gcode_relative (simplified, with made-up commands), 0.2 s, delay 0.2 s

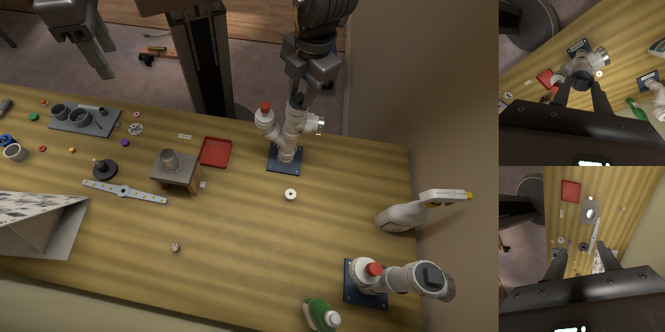R 420 -239 423, 0 0 -100, 99 -17 0, 55. L 511 97 291, 1 -1 -100, 97 25 1, 37. Base. Camera 835 -141 723, -42 15 -89, 36 93 -1

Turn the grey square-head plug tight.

T2 G91 G1 X-0.5 Y0.6 Z0.7 A0.0 B0.0 C0.2 S18.8
